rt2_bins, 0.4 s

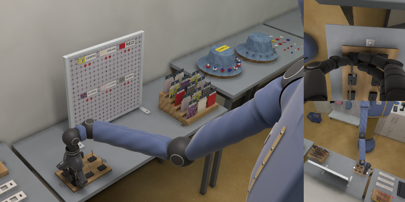R 912 -236 783, -1 0 -100, 89 -45 0, 20, tips 0 -24 159, 15 19 160, -15 19 160. Base. Camera 221 834 2076, 26 -79 -56, -94 -34 5

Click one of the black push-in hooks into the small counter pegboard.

0 128 128 149 126 121 128 246 128 128 128 128 128 128 128 128 128 128 128 128
